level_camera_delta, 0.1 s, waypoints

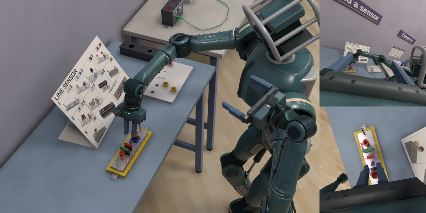R -194 1286 1088, -16 95 -26, -87 -1 49, 22. L 187 856 861, -65 7 76, 73 -20 65, 110. Base. Camera 1388, -4 72 69, 100 6 0

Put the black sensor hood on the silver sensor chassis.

R504473560499519501543 L500501500 B500500500
